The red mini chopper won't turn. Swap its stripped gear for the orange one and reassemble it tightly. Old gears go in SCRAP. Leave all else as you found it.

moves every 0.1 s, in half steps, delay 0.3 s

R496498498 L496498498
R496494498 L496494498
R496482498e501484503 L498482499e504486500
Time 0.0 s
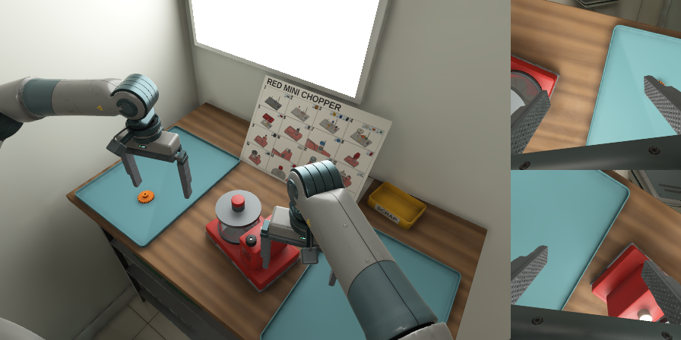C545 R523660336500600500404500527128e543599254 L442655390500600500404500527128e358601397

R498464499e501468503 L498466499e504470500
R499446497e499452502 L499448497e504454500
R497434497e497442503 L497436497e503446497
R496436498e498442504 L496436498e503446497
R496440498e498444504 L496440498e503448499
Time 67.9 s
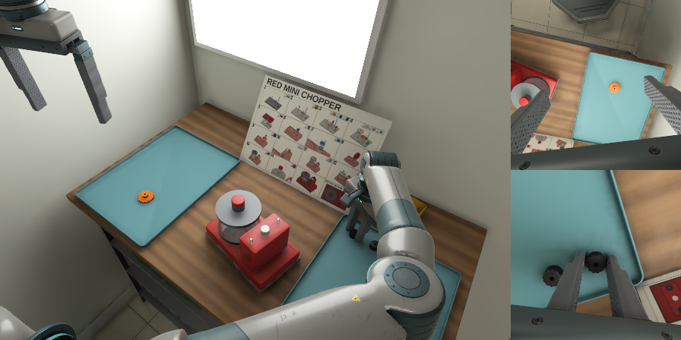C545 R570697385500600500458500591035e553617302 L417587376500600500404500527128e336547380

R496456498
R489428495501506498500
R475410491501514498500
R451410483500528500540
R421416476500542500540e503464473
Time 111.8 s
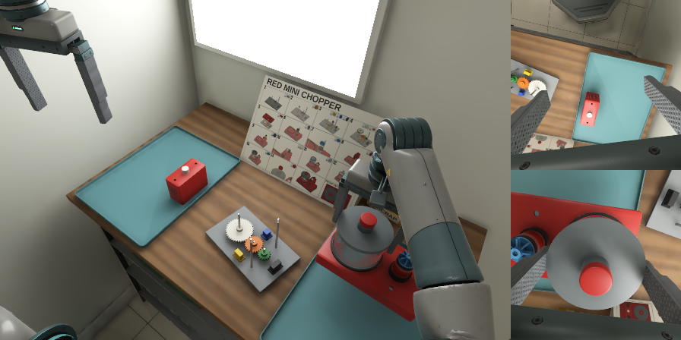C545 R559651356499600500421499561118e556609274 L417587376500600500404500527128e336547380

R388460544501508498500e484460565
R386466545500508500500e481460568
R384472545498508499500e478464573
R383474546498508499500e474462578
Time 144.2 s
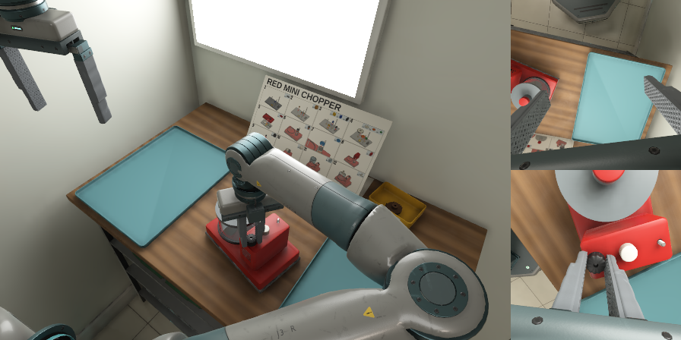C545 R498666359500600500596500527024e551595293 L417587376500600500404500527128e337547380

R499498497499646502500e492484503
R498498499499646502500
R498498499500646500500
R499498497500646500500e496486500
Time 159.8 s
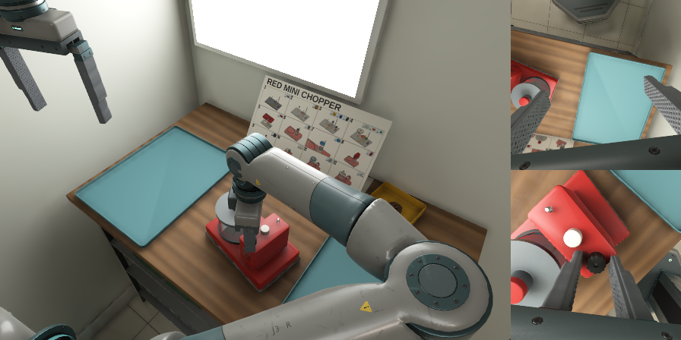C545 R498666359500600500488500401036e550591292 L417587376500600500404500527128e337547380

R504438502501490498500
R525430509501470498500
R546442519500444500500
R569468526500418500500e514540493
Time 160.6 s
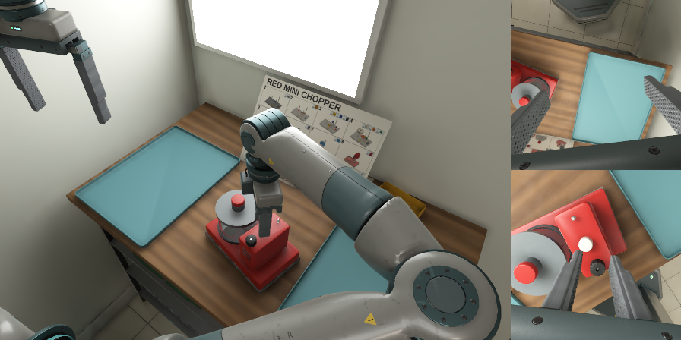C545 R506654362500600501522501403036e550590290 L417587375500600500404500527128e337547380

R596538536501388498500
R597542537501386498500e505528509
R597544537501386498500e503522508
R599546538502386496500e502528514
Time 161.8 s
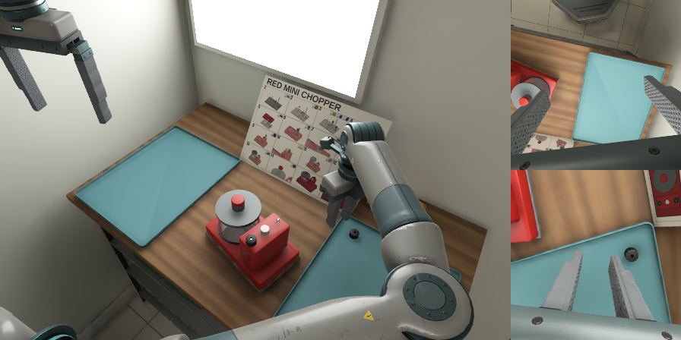C545 R555674380499600499584501554036e554607294 L417587376500600500404500527128e336547380

R539556515502452496500
R518538508502474496500
hold
hold
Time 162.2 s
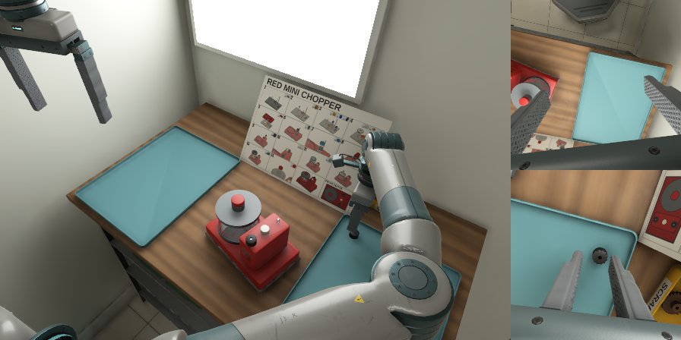C545 R568684384499600499550501586036e552612301 L417587376500600500404500527128e336547380

hold
hold
R498502499
R499518497502502501500
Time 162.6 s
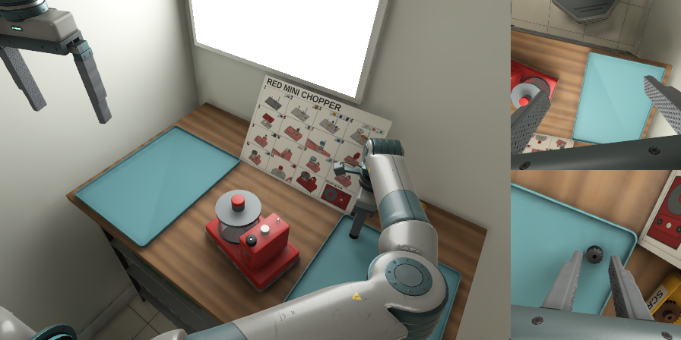C545 R570689386500600500540500592036e552614302 L417587375500600500404500527128e336547380

R498538495502504501500
R499546493
R498542495
R499526497
hold
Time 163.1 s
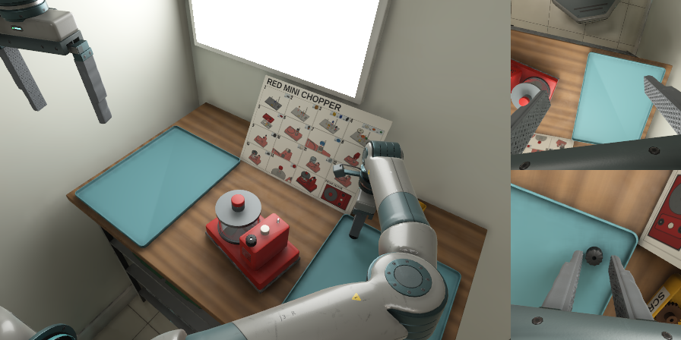C545 R570692385500600500541500591036e552615302 L417587376500600500404500527128e336547380

hold
hold
R496496498500500500478
hold
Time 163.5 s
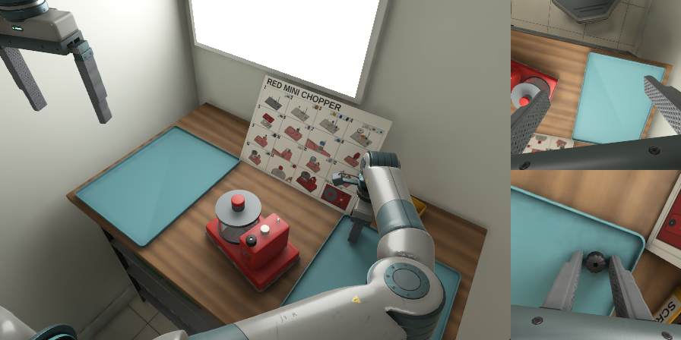C545 R571698385500600500542500591036e553617302 L417587376500600500404500527128e336547380

hold
hold
R496492498
R495472498500496500500
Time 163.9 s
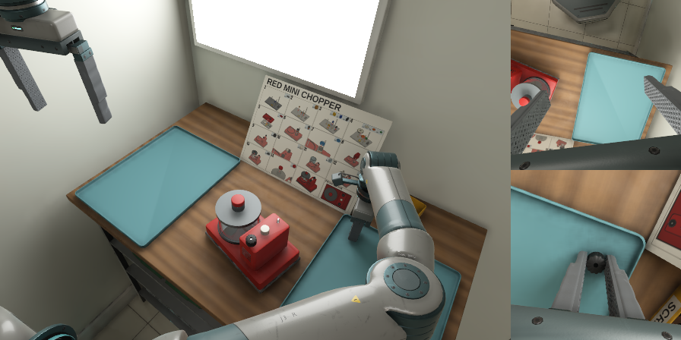C545 R570698385500600500542500591025e553617302 L417587376500600500404500527128e336547380

R486446496500486500500
R460424491500460500500
R433414483500430500500e503466479
R409414479500404500500
R397418476498390499500
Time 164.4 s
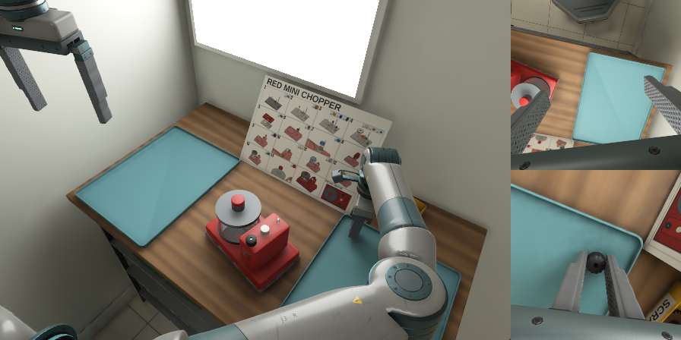C545 R570694385500600501539500592025e553616301 L417587376500600500404500527128e336547380

R390424473498382499500
R388428472497380501500
R385428473497378501500e497474497
R385428473497378501500e495470502
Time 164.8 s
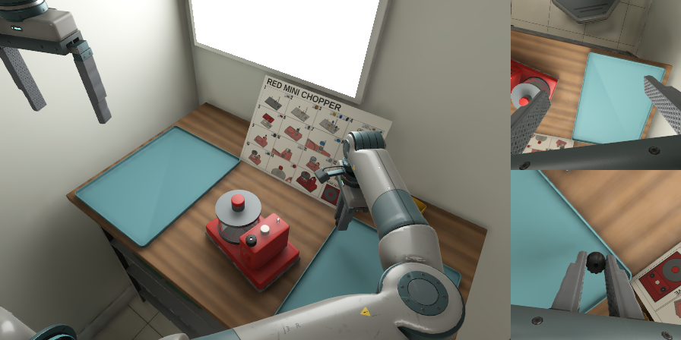C545 R555679382500600501485499599025e554611296 L417587375500600500404500527128e336547380

R384428475497378501500e493470510
R387428474497378501500e492470514
R392434476499386502500
R403442477499396502500
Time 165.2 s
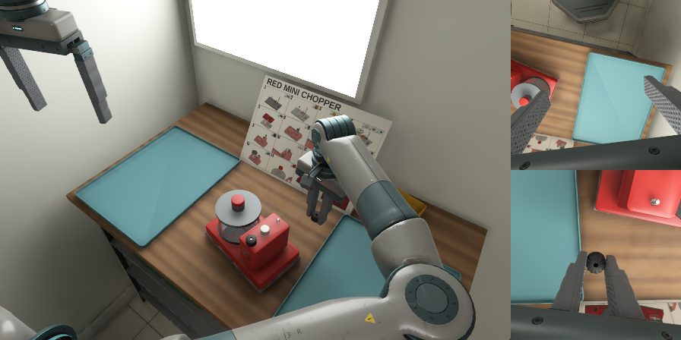C545 R537667378501600501425500566025e553607294 L417587376500600500404500527128e337547380

R423460481499418502500
R443478486497440501500
R466492492497466501500
R482498496
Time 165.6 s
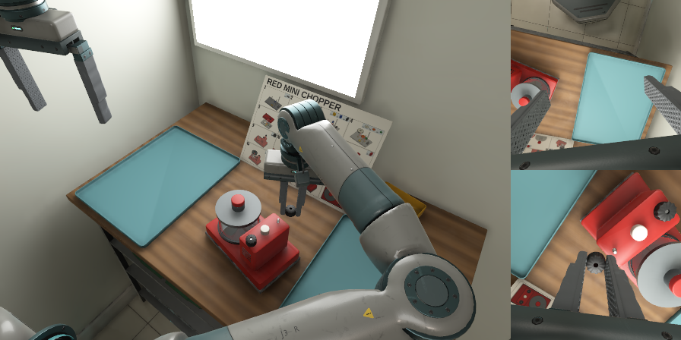C545 R520657374500600501400500508025e552602296 L417587376500600500404500527128e337547380

hold
hold
hold
R498516499503500499500
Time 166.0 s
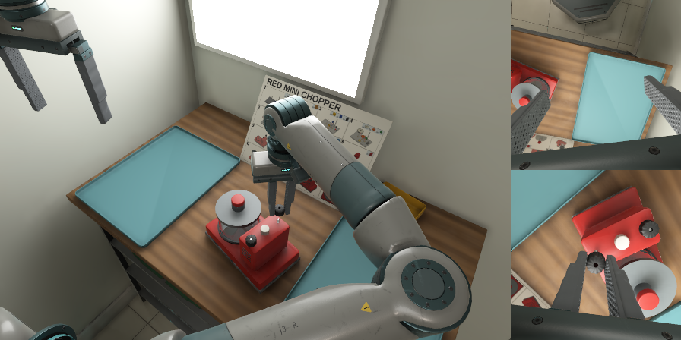C545 R515656373500600499401500487025e552602298 L417587376500600500404500527128e337547380

R498534499
R498542499
R498536499
R498530499
R496524498
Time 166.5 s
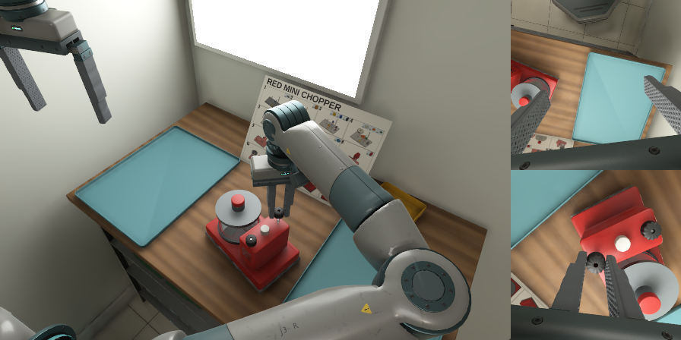C545 R514659373500600500401500487025e552603298 L417587376500600500404500527128e337547380

R496516498
hold
hold
hold
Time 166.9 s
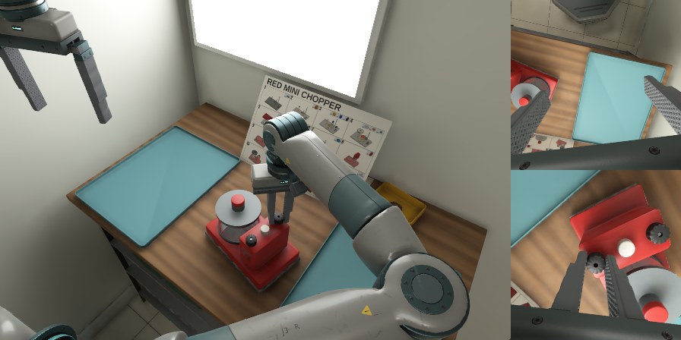C545 R514665373500600500401500487025e552605297 L417587376500600500404500527128e337547380

R496498498500546500500e499494502
R496498498500592500500
R496498498500630500500e497486501
R496498498502640501500
R498500499502644501500
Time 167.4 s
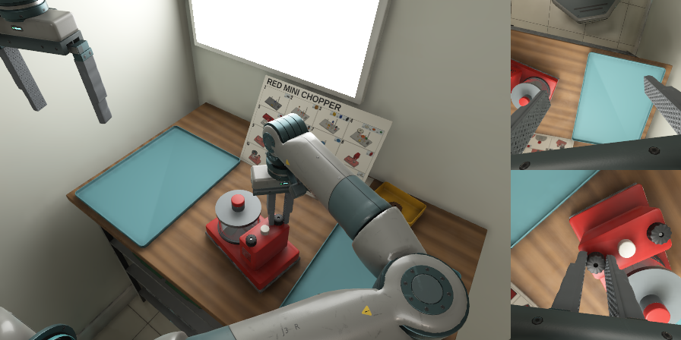C545 R515665373500600500401500488025e553606297 L417587376500600500404500527128e337547380

R498500499500644500500e497490501
R498500499502646501500
R498500499502646501500
R498500499502646501500
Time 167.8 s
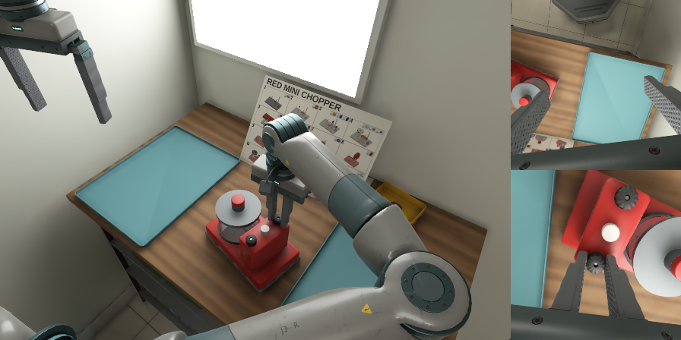C545 R514665373500600501423500564025e552604297 L417587376500600500404500527128e337547380

R498500499502646501500e500494500
R498500499502646501500
R499500497502646501500e498488499
R497500497502646501500
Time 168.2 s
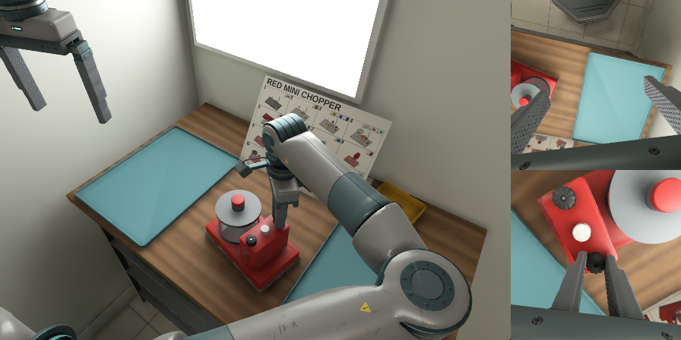C545 R514665373500600500496500600025e552603297 L417587376500600500404500527128e337548380

R497500497502646501500
R497500497502644501500e497492501
R497500497500644500500
R497500497500644500500
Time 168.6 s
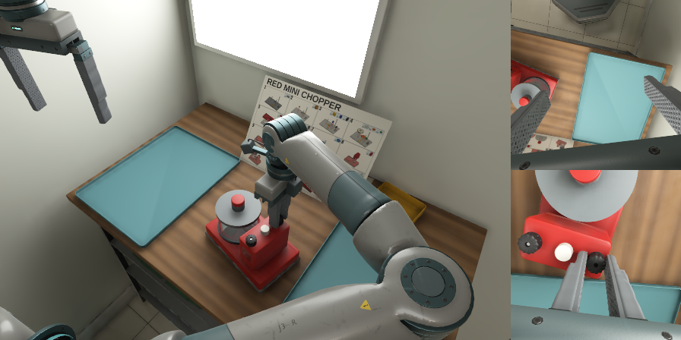C545 R514665373500600500571500570025e552601297 L417587376500600500404500527128e337547380

R497500497500646500500e497490501
R497500497500646500500
R497500497502646501500
R497500497502646501500e496486500
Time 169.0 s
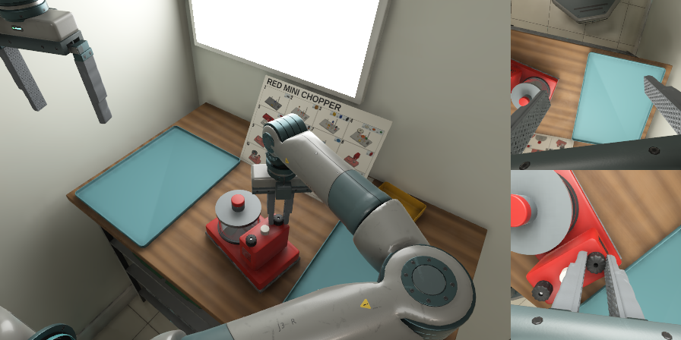C545 R515665373500600501600500494024e552600297 L417587376500600500404500527128e337547380

R497500497502646501500
R497500497501646503500
R496500498501646503500
R496500498501644503500e497490503
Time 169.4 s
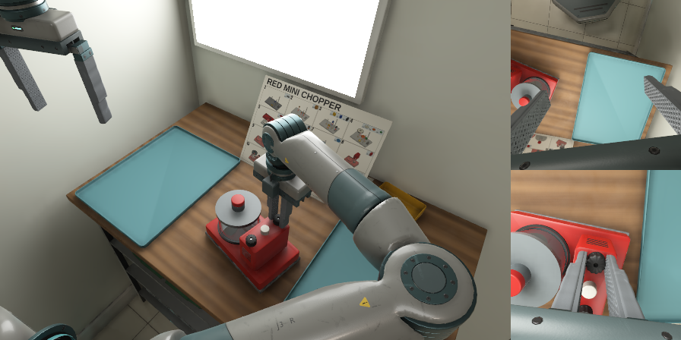C545 R515665373501600501570500429025e551598296 L417587376500600500404500527128e337547380

R496500498499638502500
R496500498500598500500
R496500498500554500510
R496500498500520500508
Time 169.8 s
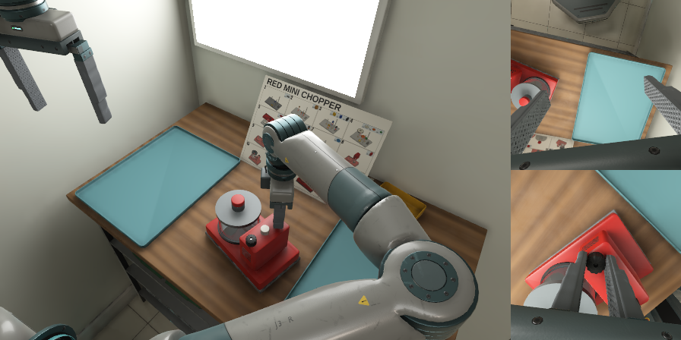C545 R515665373500600501483501401025e551596296 L417587376500600500404500527128e337547380

hold
hold
R497496497500492500500
R499496497500454500500
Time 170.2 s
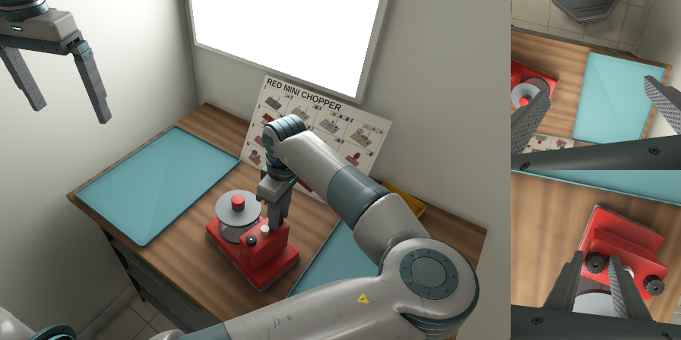C545 R514666373500600501443501418034e550595296 L417587376500600500404500527128e337547380

R498496499500408500500e501506503
R498498499500374500500
R496498498501360498500
R496498498501356498500e502512505
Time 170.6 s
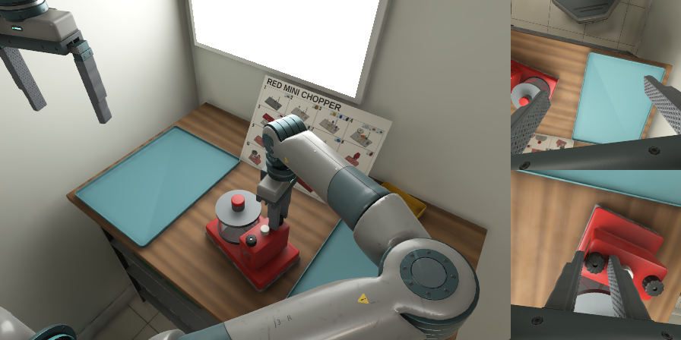C545 R514666373500600500449500414032e551595296 L417587376500600500404500527128e337547380

R496496498501356498500
R498496499500356500500e500506504
R498496499500354500500
R498498499500354500500
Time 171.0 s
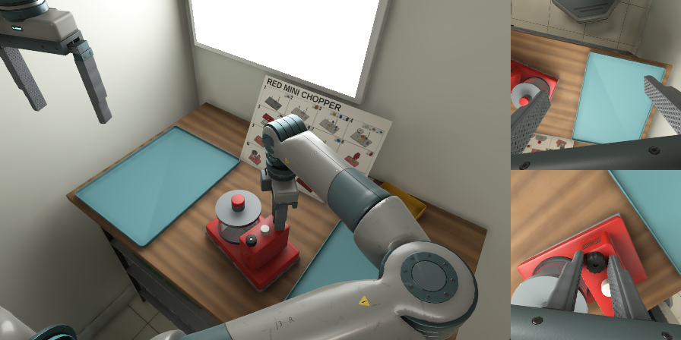C545 R514666373500600501521501402033e551597296 L417587376500600500404500527128e337547380

R498498499501354498500e502512505
R498498499501356498500
R499498497501356498500
R497498497500354500500e500508504
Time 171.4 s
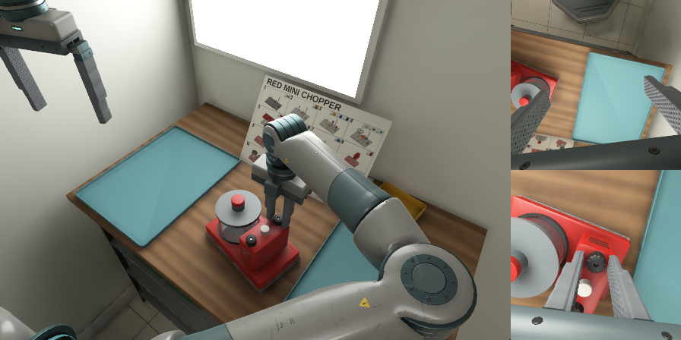C545 R514665373500600500587500450033e551599296 L417587376500600500404500527128e337547380

R496498498500354500500
R496496498500354500500
R496496498500356500500e499508506
R498498499499356497500
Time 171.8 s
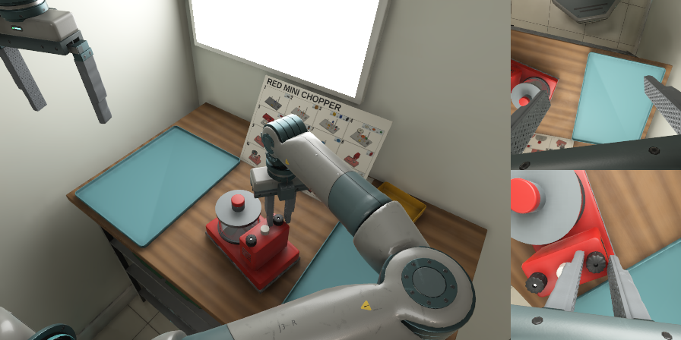C545 R515666373500600501595499531033e552601296 L417587376500600500404500527128e337547380

R498498499501354498500
R496498498501354498500e500508504
R497498497500362500500
R498496499500402500500
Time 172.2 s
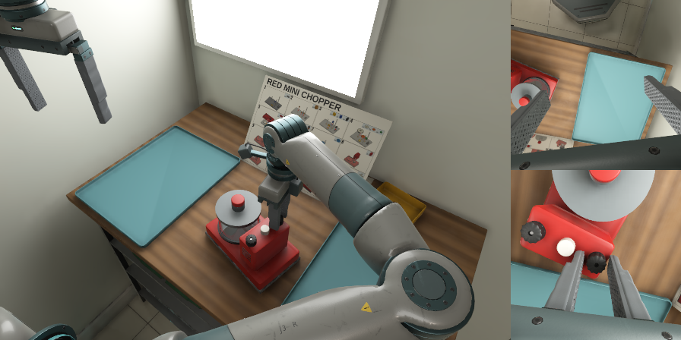C545 R514665373500600501541499591033e552602297 L417587376500600500404500527128e337547380

R498496499498446499500
hold
R496498498500494500482
hold
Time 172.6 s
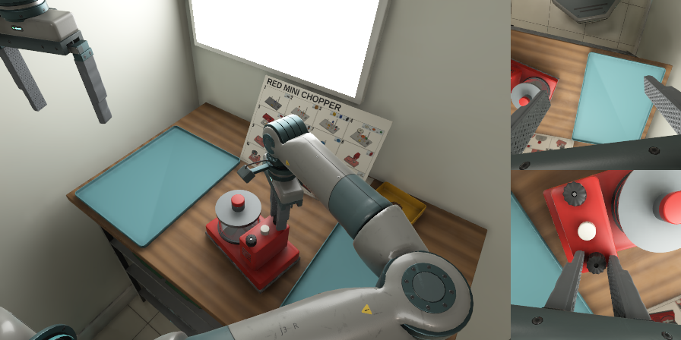C545 R514665373500600501465499594032e552603297 L417587376500600500404500527128e337547380

hold
hold
R496498498500508500500
R496498498500548500500
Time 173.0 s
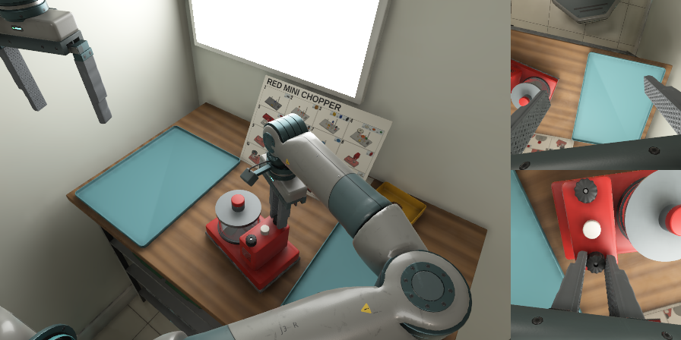C545 R515665373500600500457500590025e552603297 L417587376500600500404500527128e337547380

R496498498500592500500e499494502
R496498498500626500500
R496498498500638500500e498488499
R496498498500644500500
R497498497500644500500
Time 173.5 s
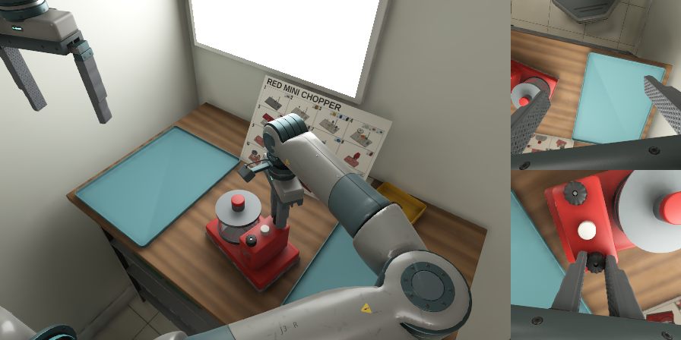C545 R514665373500600500478500597025e552603297 L417587376500600500404500527128e337547380

R497498497500646500500e498490499
R497498497500646500500
R496498498500646500500
R496498498502646501500e497490501
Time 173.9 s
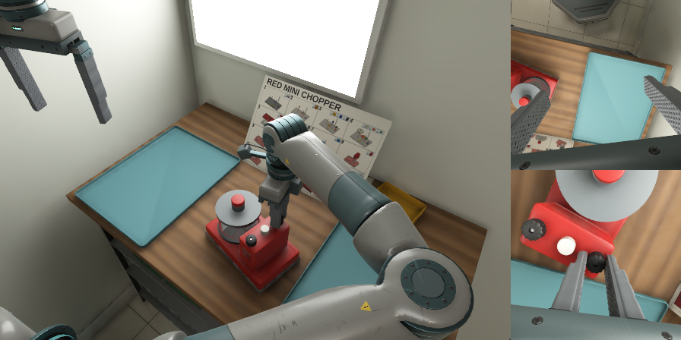C545 R515665373500600500555500583025e552602297 L417587376500600500404500527128e337547380

R496498498502644501500
R496498498502644501500
R497498497500646500500e497490501
R497498497500646500500
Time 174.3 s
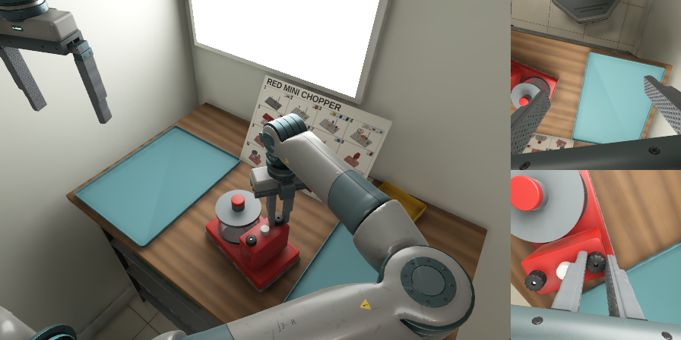C545 R515665373500600500599500515025e552600297 L417587376500600500404500527128e337547380

R497498497502646501500
R496498498502646501500e497488501
R496498498502646501500
R496498498502646501500
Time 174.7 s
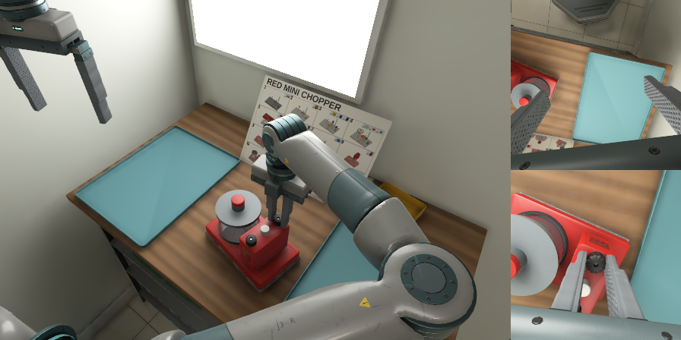C545 R515665373500600500577500436025e551598296 L417587376500600500404500527128e337547380

R496498498502644501500e497490501
R496498498502638501500
R496498498502598501500
R496498498502554501500
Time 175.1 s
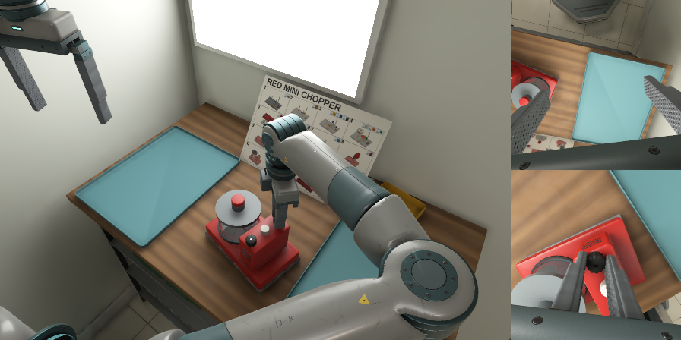C545 R515665373501600500504500400025e551596296 L417587376500600500404500527128e337547380

hold
hold
hold
hold
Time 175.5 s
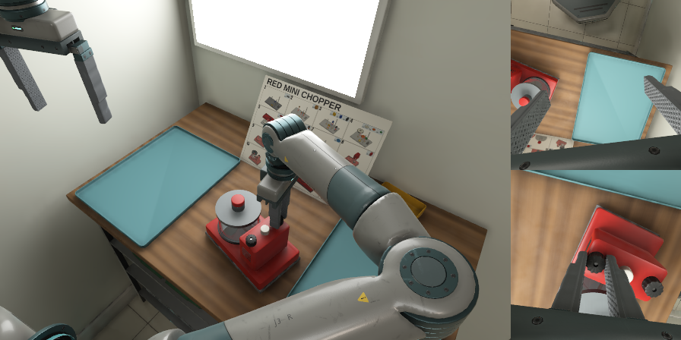C545 R515666373501600500445501416025e550595296 L417587376500600500404500527128e337547380

R496498498500500500510
R496498498500500500508
hold
R498498499
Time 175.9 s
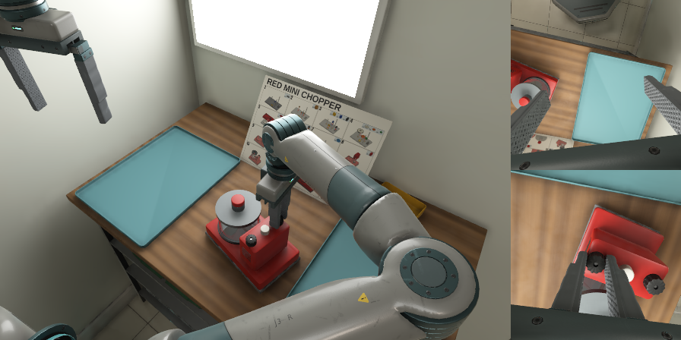C545 R515666373500600500443501418025e551595296 L417587376500600500404500527128e337547380

R498498499502474501500
R498498499502430501500e500502500
R499498497500390500500
R499498497501366498500
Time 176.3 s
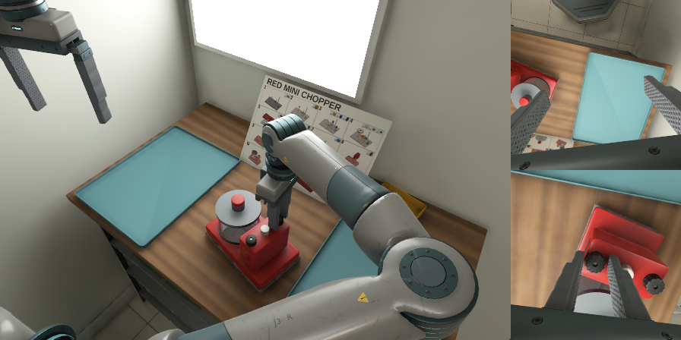C545 R514666373500600500443500418033e550595296 L417587376500600500404500527128e337547380

R496498498501358498500
R496498498501356498500e502512505
R498498499500356500500
R498496499500354500500e500506504
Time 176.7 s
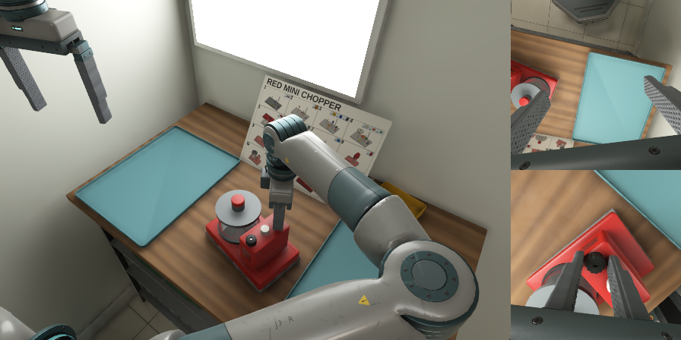C545 R515666373500600501501501400033e551596296 L417587376500600500404500527128e337547380

R499498497500354500500
R498498499501354498500
R498498499501356498500e500508504
R496496498501356498500
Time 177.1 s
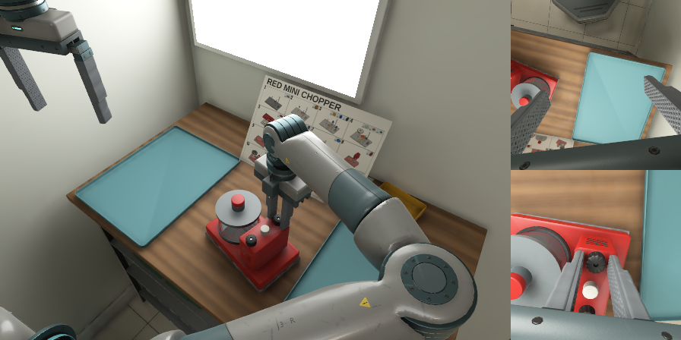C545 R514666373500600500567501426033e551598296 L417587376500600500404500527128e337547380

R497498497500354500500
R497498497500354500500
R498498499500354500500e500506504
R498498499501356498500
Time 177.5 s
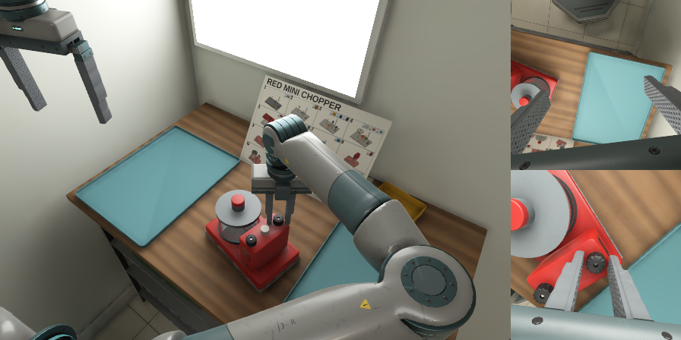C545 R515666373500600501600500500033e552599296 L417587376500600500404500527128e337547380

R496498498501356498500
R496498498501354498500
R496498498498354499500e501510507
R498496499498354499500
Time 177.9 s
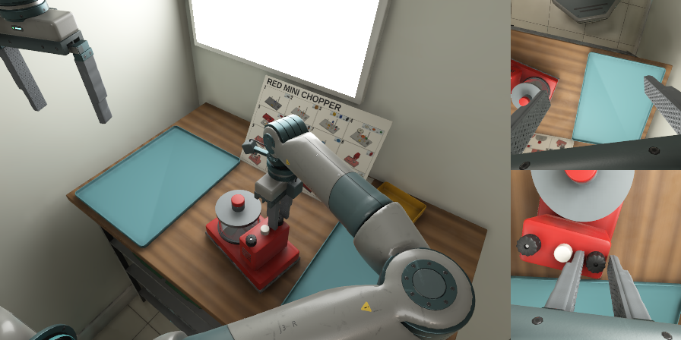C545 R515666373500600501559499581033e552601296 L417587376500600500404500527128e337547380

R498498499498356499500
R498496499501356498500e500508504
R498498499501354498500
R496496498501354498500e499502502
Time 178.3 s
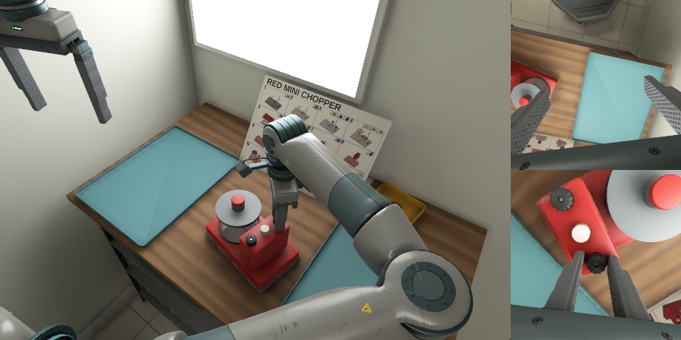C545 R514666373500600500479500598033e552603297 L417587376500600500404500527128e337547380

R496498498500354500500
R496498498500356500500
R498498499500380500500
R499498497501424498500
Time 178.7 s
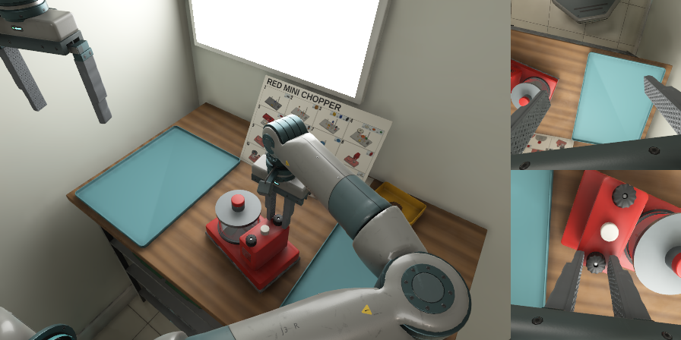C545 R515666373500600501419500558033e552604297 L417587376500600500404500527128e337547380

hold
hold
R496498498500498500482
hold
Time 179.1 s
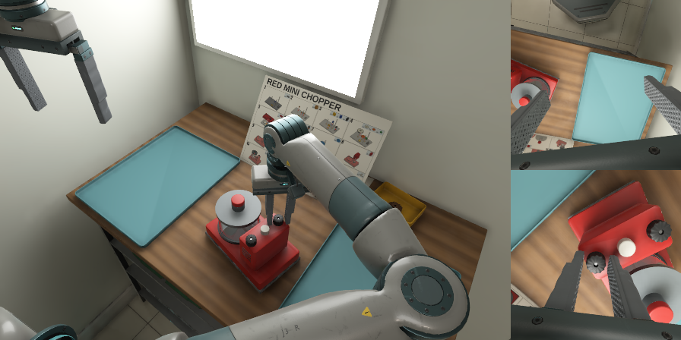C545 R515666373500600501400500492033e553606297 L417587376500600500404500527128e337548380

hold
hold
R498498499500526500500e498492505
R498498499500570500500
R498498499500610500500
